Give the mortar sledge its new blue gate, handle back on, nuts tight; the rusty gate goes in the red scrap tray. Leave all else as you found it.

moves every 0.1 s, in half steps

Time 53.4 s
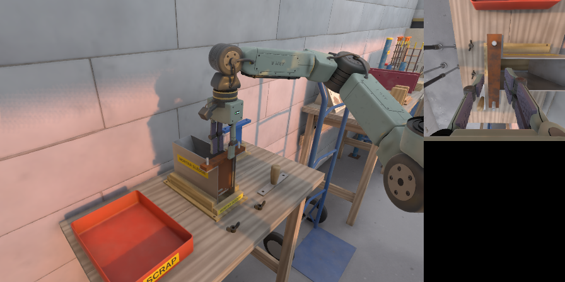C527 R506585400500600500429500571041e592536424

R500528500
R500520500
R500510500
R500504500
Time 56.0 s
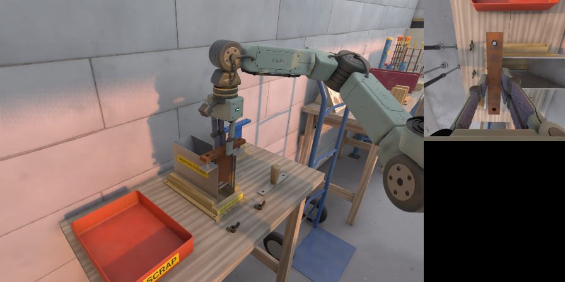C527 R506581400500600499429500571025e592535423

R501442498
R501440498
R501438498
R502440500
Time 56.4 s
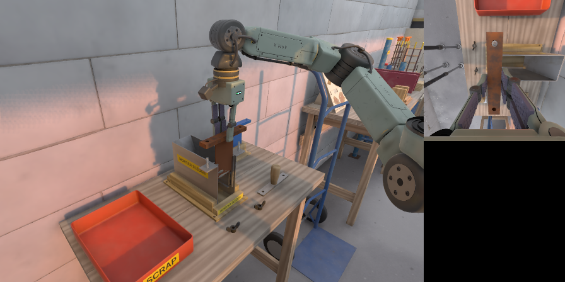C527 R506570400500600500429500571025e591530421

R502442500
R502442500
R501442498
R501442498
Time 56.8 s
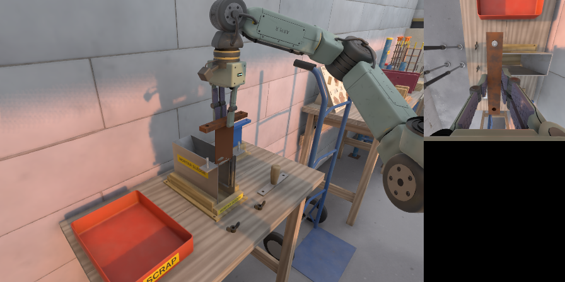C527 R506559400500600500429500571025e590526419

R501452498
R502462500
R500490500
hold
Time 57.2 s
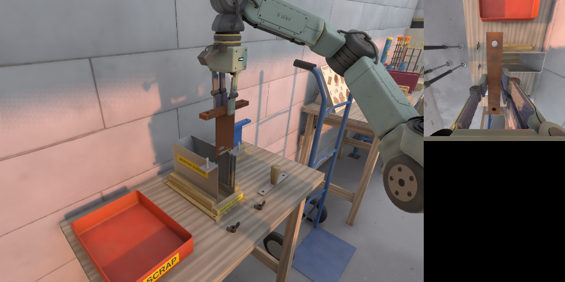C527 R506552399500600500429500571025e589523417

R500502500
hold
hold
hold
R489494499508498508500
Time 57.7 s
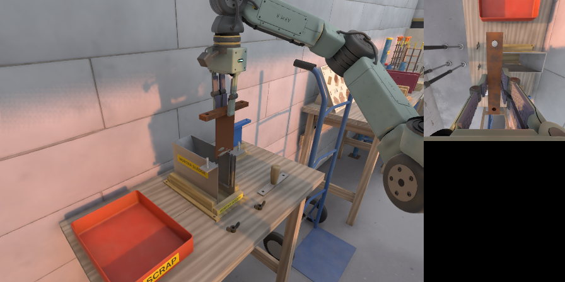C527 R506553399500600500429500571025e589523417

R476490494516498517500
R460490479521498519500e484504500
R446494466522498521500e467508500
R432500451522498523500e450510496
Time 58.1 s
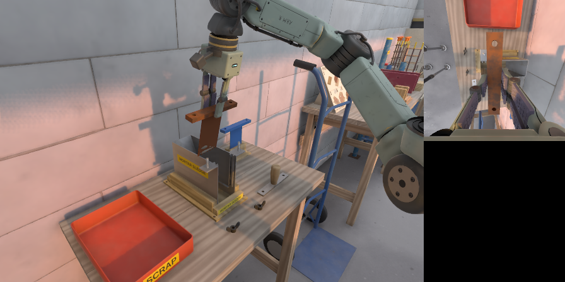C527 R497552395485598515430479568025e586523416

R423504439525500525500e435512493
R418518434526500529500e420526495
R419534438526500529500e429518489
R425550444526500529500e434526490
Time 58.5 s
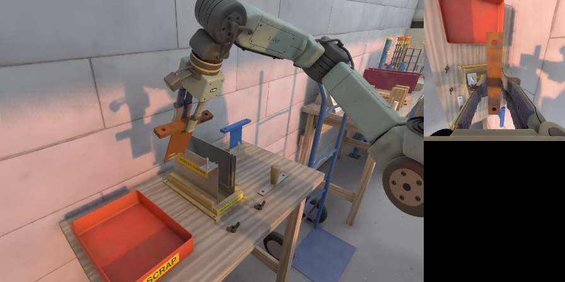C527 R480557382467588533437453562025e572526415

R430562449526500529500e432532490
R437574454525498527500e439530488
R443580461525498525500
R443586461525500525500e433536479
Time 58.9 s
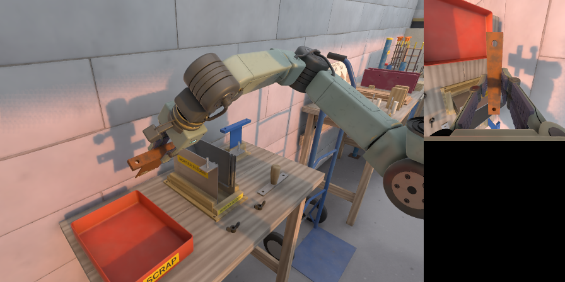C527 R467572373451573548447432551025e558531411

R443584462523500525500e422554478
R443588461523500525500e421554470
R443586462523500525500
R445586460525500525500e425526444
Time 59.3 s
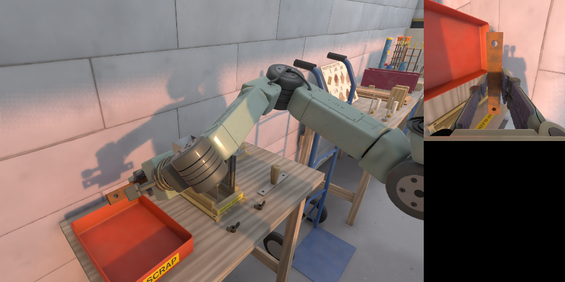C527 R455590365440554559461416538025e542541405

R448580463524500523500e428526442
R463558474519498518500e444526450
R475538483512500514500
R488520493506500507500
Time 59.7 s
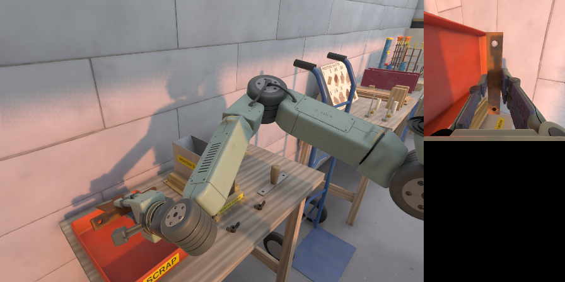C527 R447602359434540564472408528025e530546395

R493510498
R498504499
hold
R500500500
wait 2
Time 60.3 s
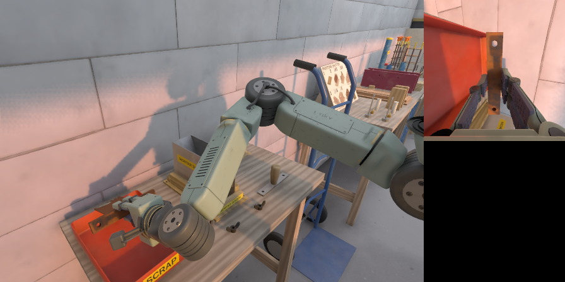C527 R446603359434540564471408528025e529547394

hold
R500498500502500501500
R500502500
R500520500
R501542498
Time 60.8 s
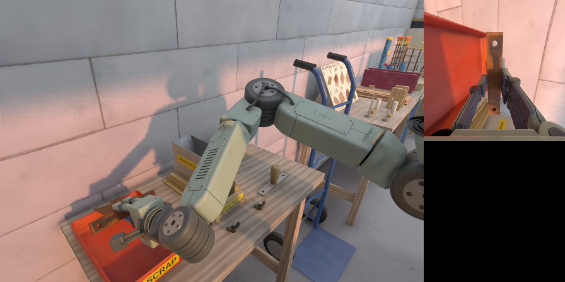C527 R446604359434539564472408527025e528548393

R500558498e486510485
R500564498e482506478
R500550498e486510483
R501530498e492514494
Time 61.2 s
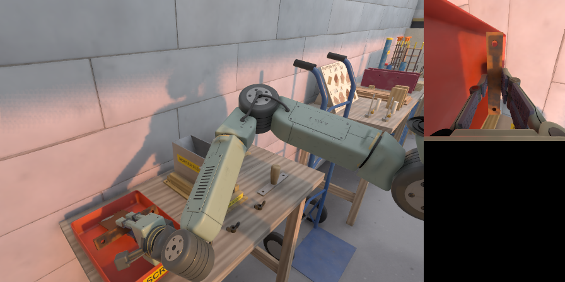C527 R446617359434539564472408527025e525551390

R502512500
hold
hold
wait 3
R500496502
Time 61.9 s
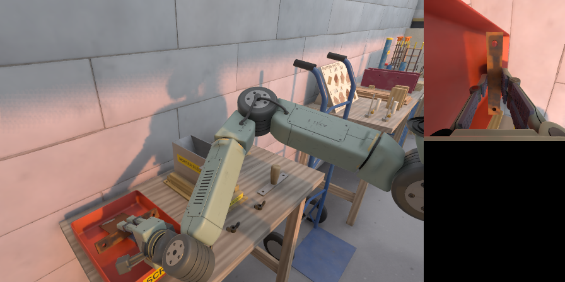C527 R446618359434539564472408527025e525552390

hold
hold
hold
R500500500500500500540
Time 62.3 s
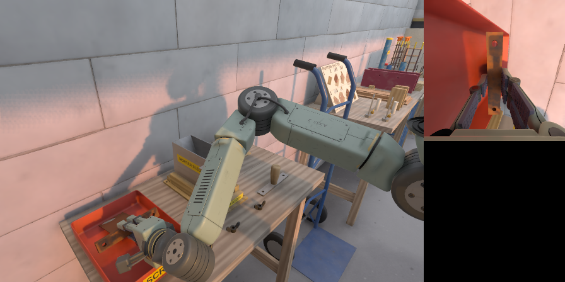C527 R446618359434539564472408527025e525552390

R500500500500500500540
R500500500500500500540
R500498500500500500539
hold
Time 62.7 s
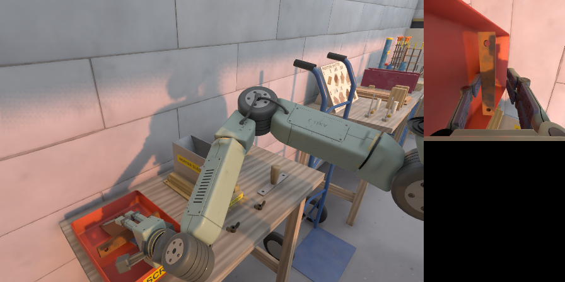C527 R446618359434539564472408527054e525552390

hold
R501500498
hold
hold
hold
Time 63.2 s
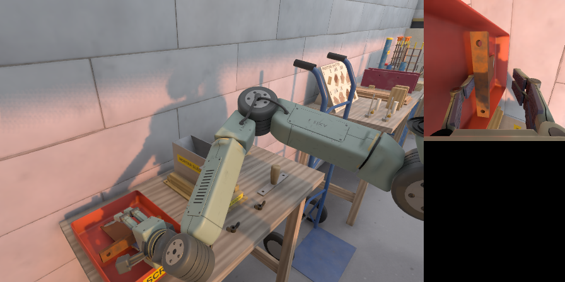C527 R446618359434539564472408527072e525552390

R499500502495500495500
R497504505484500483500
R497504505475500475500
R497504503473500474500
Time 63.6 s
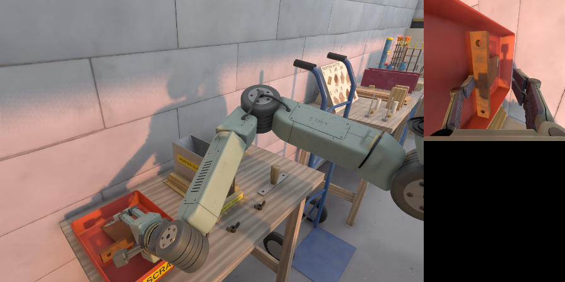C527 R446619359439552560463414536072e528552393

R497506503472500472500
R497506503472500472500
R498506500472500472500
R502508500472500472500
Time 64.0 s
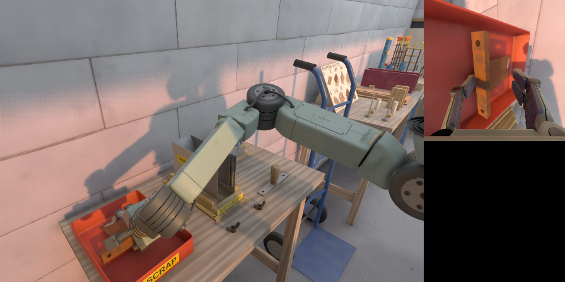C527 R445621360451573547448432551072e531552398

R503496497475500475470
R501472498481500482500
R501444498484500483500
R502418500480500478500
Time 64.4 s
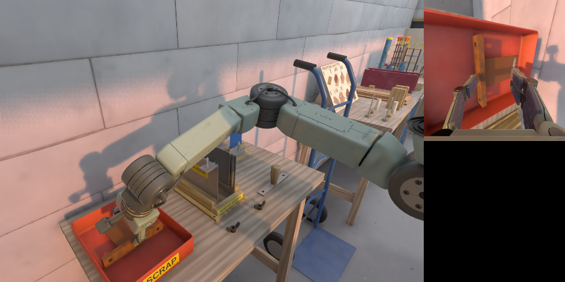C527 R446615359463586535439449560061e533551400

R505404503475500473500
R509404510472500472500
R518410522475500473500
R528418536478500479500
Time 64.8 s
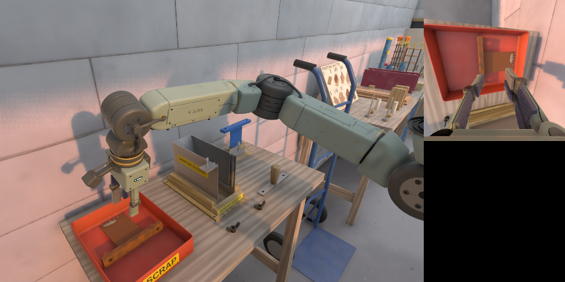C527 R448596361481596518431474567042e535545399

R538422554483502482500
R546434571486502485500
R550446578488502486500
R556450585489502488500
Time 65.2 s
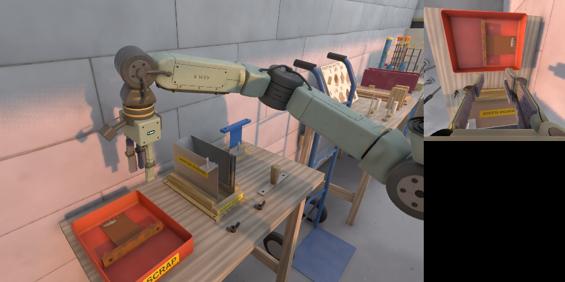C527 R457581375492599507430490570042e543541405

R556456585489502488500
R559464590491502488500
R560474592494502491500
R560482594
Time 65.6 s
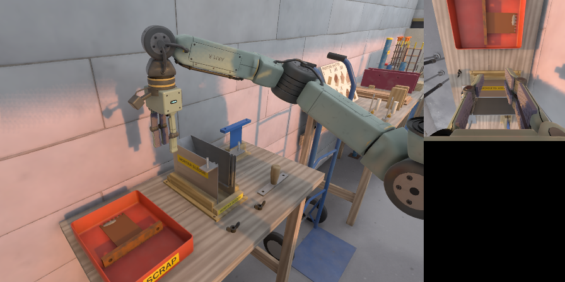C527 R469573394499600500430499571042e554539412

R562490594
R563496596
R560500594
R560502594
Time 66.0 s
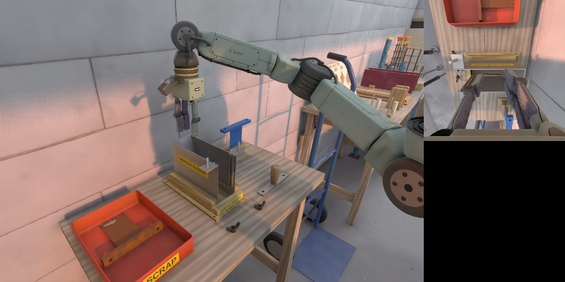C527 R482572413500600500430500572042e568540420

R561502596e564488517
R560500594
R563500596
R560504594
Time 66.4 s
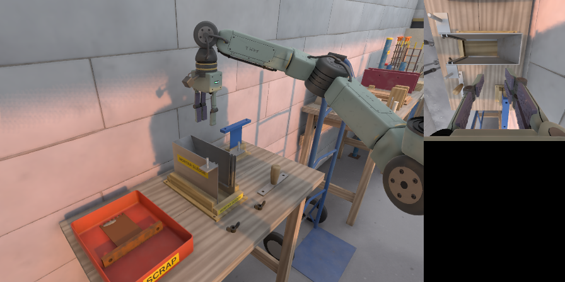C527 R495572433500600500430500571042e581539423

R560510594
R563514596
R560522592
R557528591
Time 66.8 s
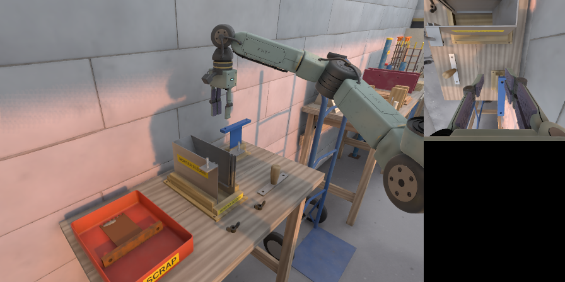C527 R508575453500600500430500572042e589542426

R557534591
R559536590
R550532578
R534522553
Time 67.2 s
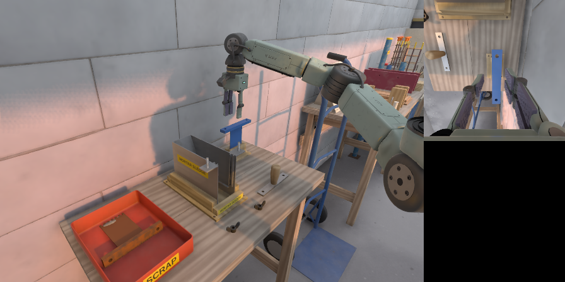C527 R519582471500600499430500572042e594546427

R518512531
R510506516
R506502509
hold
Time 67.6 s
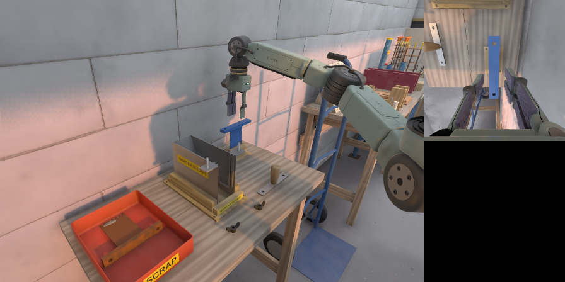C527 R522584476500600500430500571042e595547427

hold
hold
R500512500
R498526499
R498538499
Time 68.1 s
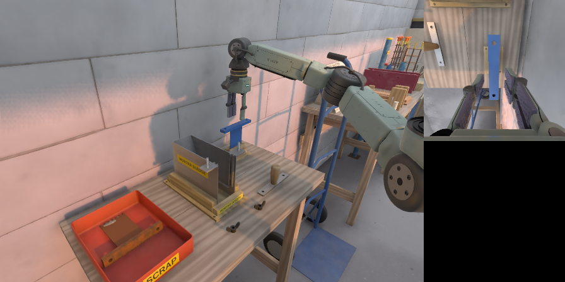C527 R522586476500600500430500572042e595548428

R500542498
R500540500
R500534500
R500520500
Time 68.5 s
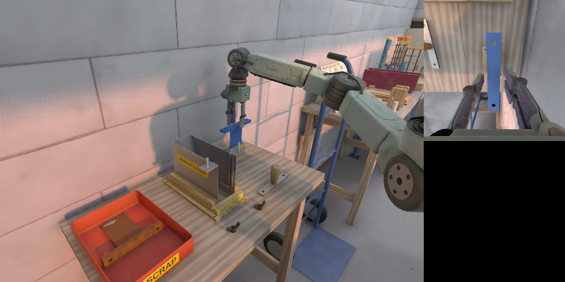C527 R522594476500600500430500572042e597552429

R500512500
hold
R500502500
R500500500500500500473
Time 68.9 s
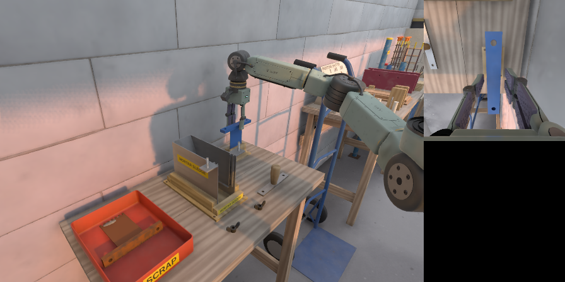C527 R522596476500600500430500572042e597552429

hold
hold
hold
hold
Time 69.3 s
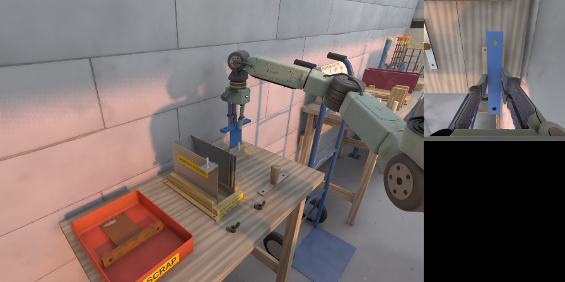C527 R522596476500600500430500572025e597552429

hold
hold
hold
hold
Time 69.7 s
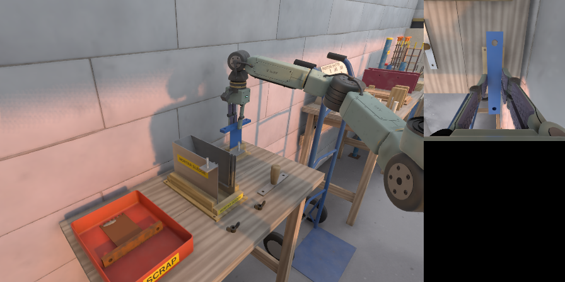C527 R522596476500600500430500572025e597552429

hold
R500482500
R500462500
R500438498
R500422498
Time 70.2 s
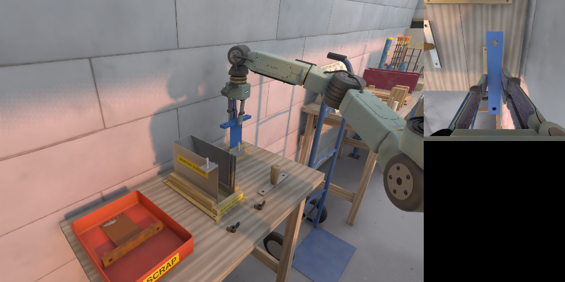C527 R522589476500600500430500572025e596549428

R499410496
R497404488
R490408461
R486420433
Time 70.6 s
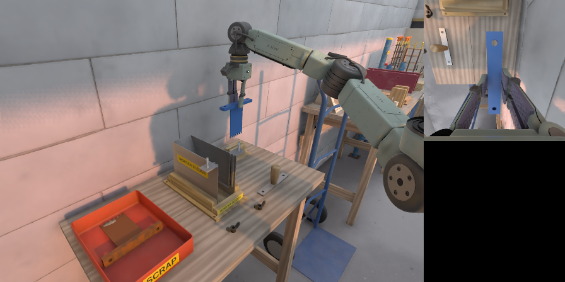C527 R521571472500600500430500572025e592540425

R484430417
R482436412
R477446407
R474452401
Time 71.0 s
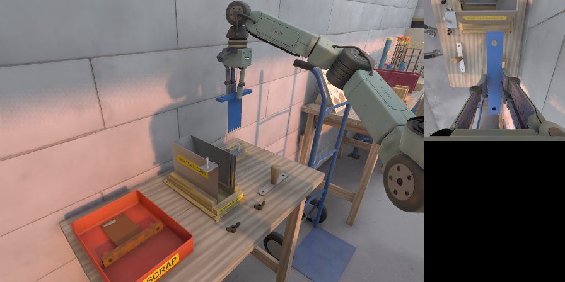C527 R517558454500600501430499572025e594532422

R471464400
R466474395
R462488396
R458496397
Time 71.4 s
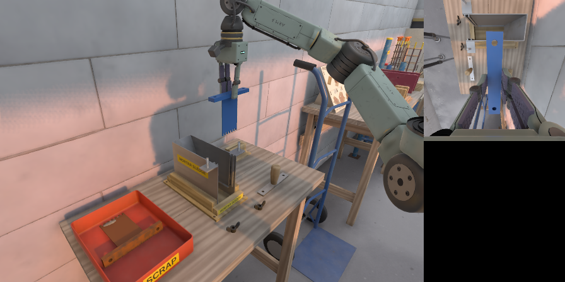C527 R511552433500600501430500572025e592528420

R458500397
R462500396498498500500
R476502395
R493506403
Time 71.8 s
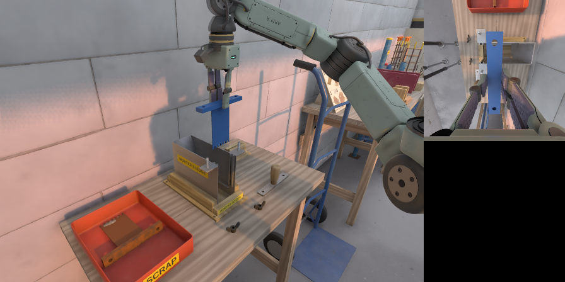C527 R503553411500600500430500571025e587526418

R508508430
R514506455
R513502478
R509502487
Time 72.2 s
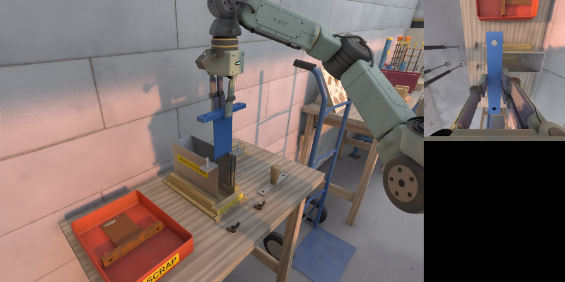C527 R505554400500600500429500571025e588525418

R505500495
hold
hold
R502502500502500501500
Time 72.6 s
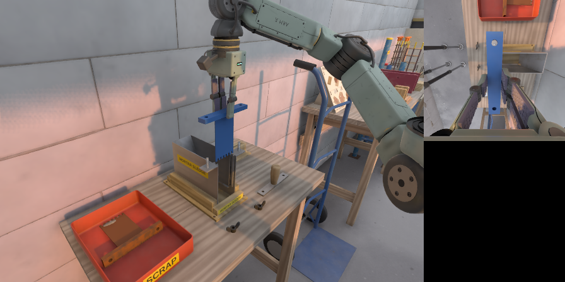C527 R506555400500600500430500571025e588525418

R504504499505500503500
R504506499505500503500
R500506500
R500512500
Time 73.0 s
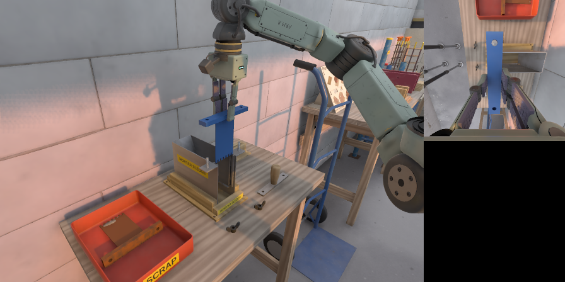C527 R506556400498600502430497571025e590525418

R500514500
hold
R500502500
hold
hold
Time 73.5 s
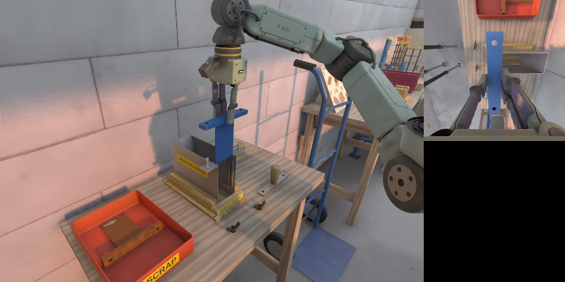C527 R506558400498600502430497571025e590526419

R500518500
R500542500
R500570502
R500580502
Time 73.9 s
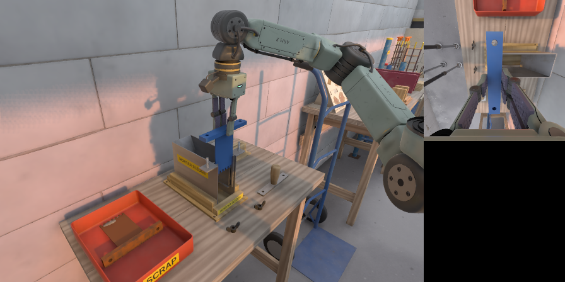C527 R506569400498600502430497571025e591530421

R502574500
R501562498
R500542500
R500530502
